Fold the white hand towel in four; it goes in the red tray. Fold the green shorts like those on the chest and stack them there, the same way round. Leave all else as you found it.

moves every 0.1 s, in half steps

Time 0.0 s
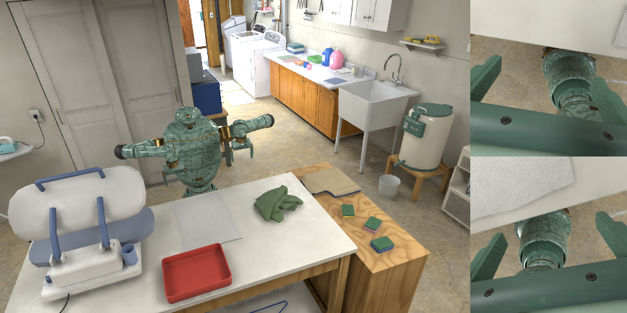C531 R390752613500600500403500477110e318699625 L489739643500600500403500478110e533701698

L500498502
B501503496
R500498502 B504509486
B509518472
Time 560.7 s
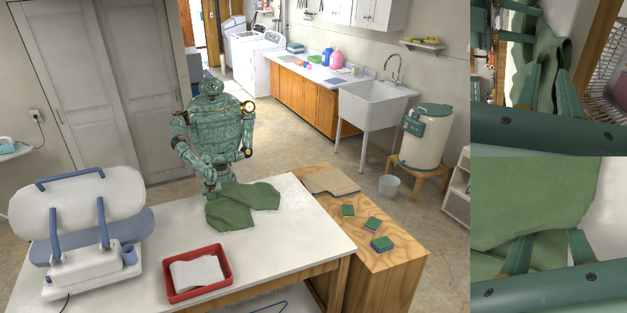C531 R440786607498599513402501482040e395705647 L438783643521535409492594534020e495766714

L495498523
L496500516
L497500508
hold
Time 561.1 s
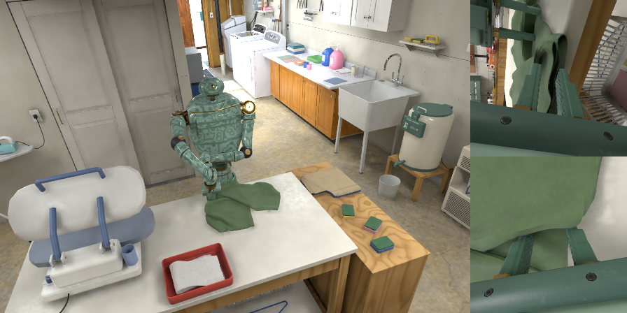C531 R440786607498599513402501482040e395705647 L437783646521534409492594534020e495767716

L500500500
hold
R498506500500500502520 L500498500500500500540
R498494498498502502500 L502480498506500501500e501496492
R498476498496504501500 L507462495514500504500
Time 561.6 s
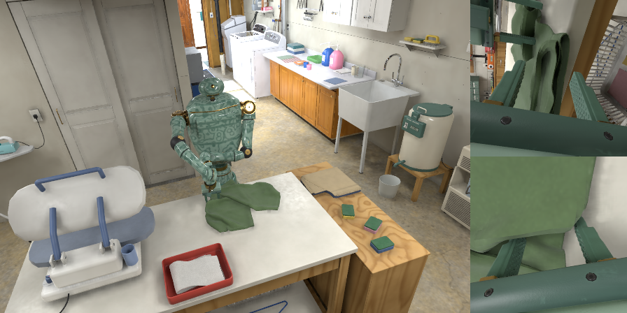C531 R440786607498599513402500483060e394704647 L437781646521536409492593535056e495767716

R498454498494512501500 L520444491523500505500
R497440495492520501500 L532438488527500506500
R493448493492528501500 L548448487523500505500
R491464493492534501500 L561470484518500505500
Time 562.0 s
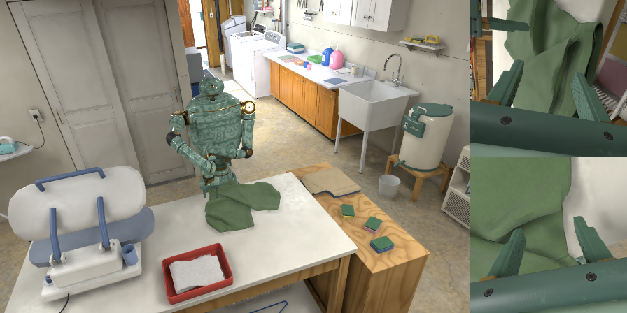C531 R439775605499600507400499500060e390696647 L445769643519554418488584552060e496767715

R493476493494538501500 L567482485512500504500e539500497
R493478493494538501500 L568486490508500501500e545500498
R491482495494538501500 L568490493508500501500e544502502
R491486495494538501500 L567492495508498501500e544502506
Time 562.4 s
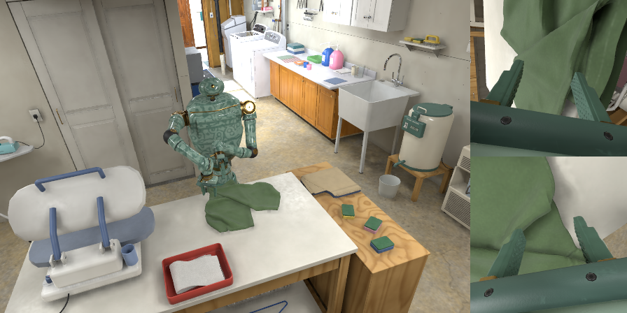C531 R437770604499600502404499528060e386692647 L460767641518560422487580558060e505767715

R491486495496538499500 L569492498506498501500e543502510
R491486495496536499500 L570492502506500501500e545504512
R491488495496536501500 L572492508508500501500e544504516
R491486493496538501500 L575490513508500501500
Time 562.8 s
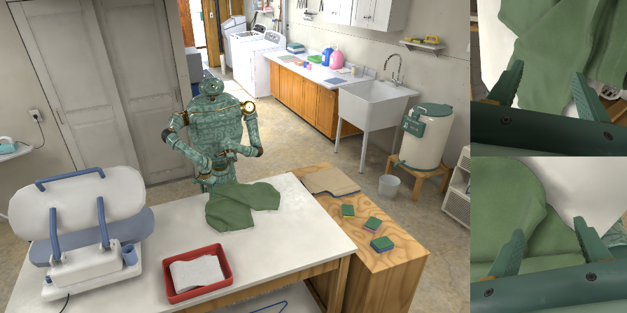C531 R435768602499600500415499553060e384690647 L475765641517564425486577563060e514768718

R491486493496538499500 L575490515508500501500
R491488495496538499500 L574494517508500503500
R491488495498538500500 L574494517508500503500
R491488495498538500500 L574494517508500501500
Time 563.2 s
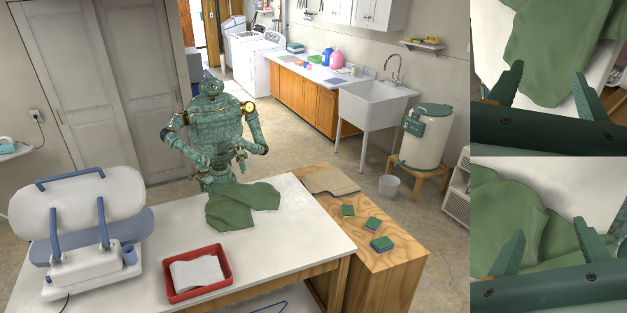C531 R433765601499600498434501575060e382689647 L491763645515569429485573567060e524768723

R490490497496538497500 L574494519508500501500
R490490497496538497500 L576494519508500501500e557488526
R491490495496538497500 L576496519506500501500
R491490495496538497500 L578496519506500501500
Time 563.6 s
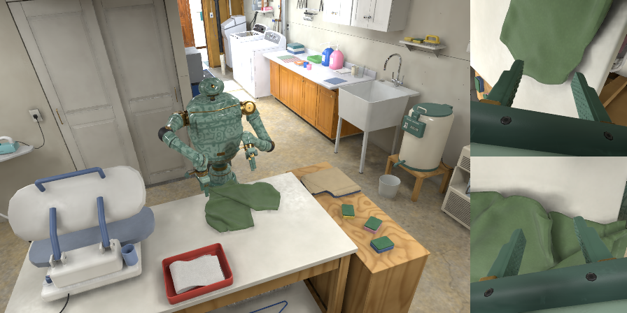C531 R431763600500600496458504591060e379688648 L508763649514572432484569571060e536765729

R491492495496536497500 L578496519506500503500
R491492495498538498500 L578494519506500501500
R492494497498538498500 L580494520506498499500
R490494497496538497500 L582496522506496499500
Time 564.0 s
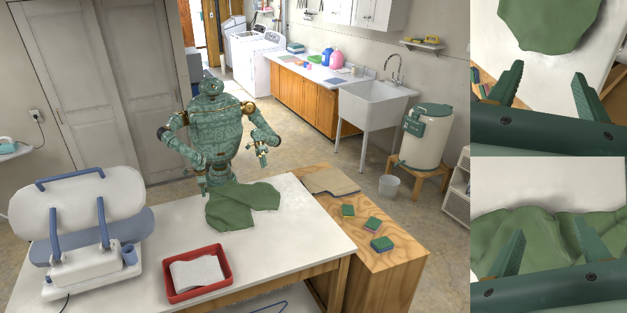C531 R429762599501600494485506599060e377687648 L525761653514575436483566573060e549760737

R490496497496538497500 L581496524506496499500e546472543
R490496497499538496500 L581494526506494499500e542472544
R490496497499538496500 L582494532506490501500e540470548
R490496497497536495500 L582494536506488501500e537468554
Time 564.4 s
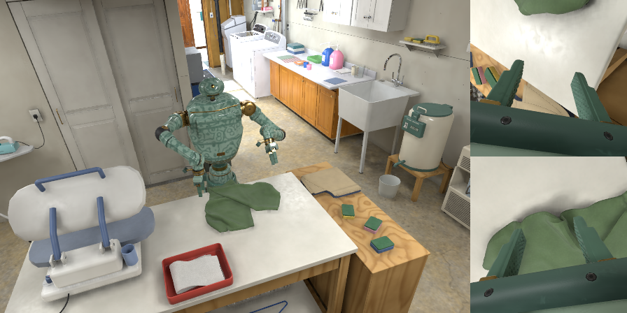C531 R427761598502600493510507599060e375687648 L540761658517578439480563575060e559754747

R492496497497536495500 L577496541504484501500e531470555
R492496497497538495500 L576496545504482501500e524472556
R492496497497538495500 L574496549504480503500e518474555
R492496497497538495500 L574496551504478503500e512476554
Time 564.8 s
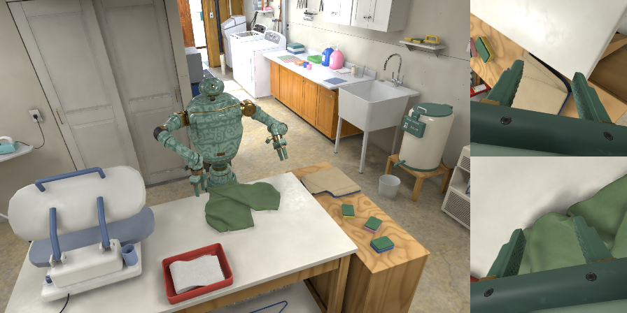C531 R426761597502599489541509591060e372687649 L559759668524580444468560573060e564748759

R490498497497538495500 L571496553504476503500e505482551
R492498497497536495500 L569496552504476501500e499488546
R494498497497528495500 L556498544504480501500e497492534
R496498497498522498500 L540500532504486501500e497496524
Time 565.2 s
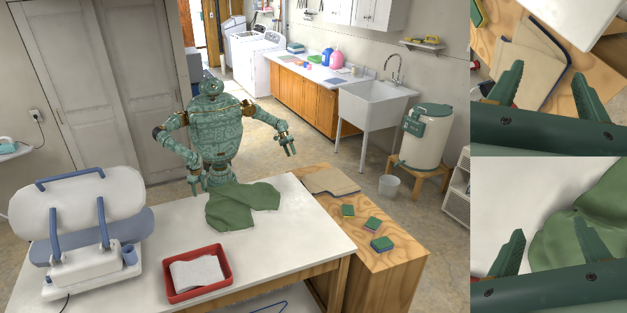C531 R424760596503599487560509579060e370687649 L571759678530581450458558569060e564745769

R496498499 L522500517502492500500
R498500502500504500500
hold
hold
hold
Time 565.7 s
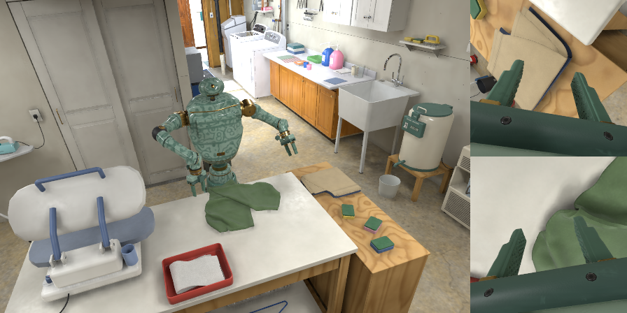C531 R424760596502599486564509576060e370687649 L574759680532582452455558568060e564745771

B502501500
B505502500
B509503500
B512504500
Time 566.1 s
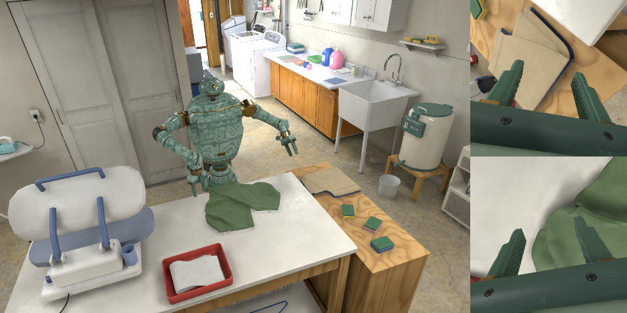C531 R425760595503599486564509576060e371687647 L575759679532582452455558568060e565745769

B515506500
B519507499
B521508499
B523508500
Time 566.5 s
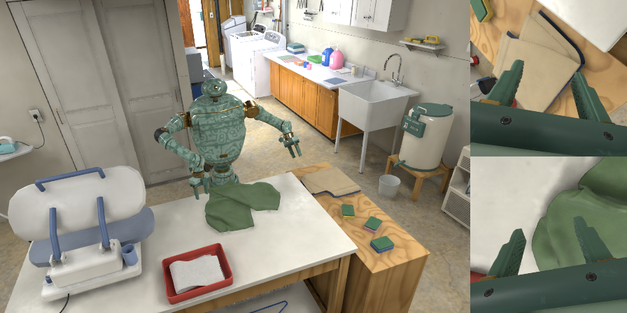C531 R429760587502599486565509576060e375687641 L579759671532582452456558568060e570745762

B526509500
B527510499
B528511499
B529511500
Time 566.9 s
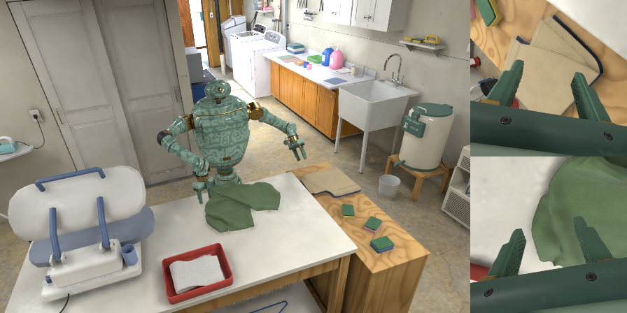C531 R436760577502599486565509576060e382687631 L586759661531582452456558568060e576745752

B529511500
B529511499
B528510499
B526509500
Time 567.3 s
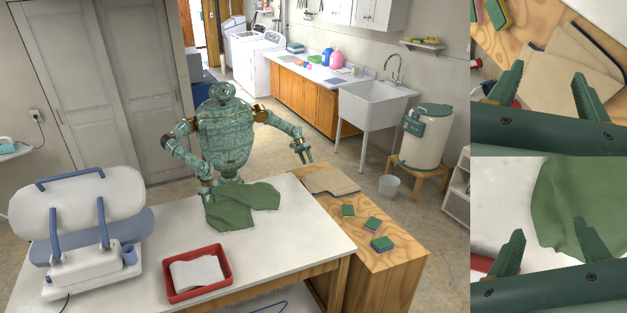C531 R443760566502599487565509576060e389687620 L593759649531582452456558569060e584745741

B525509500
B523508500
B520508500
B517507500
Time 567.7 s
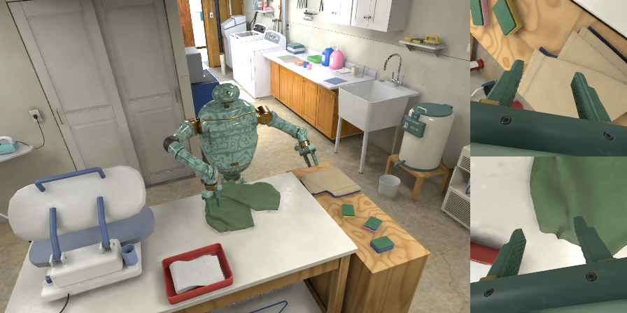C531 R448760559502599487565509576060e395687611 L598759642531582452456558569060e589745732

B514505499
B510503499
B507502500
hold
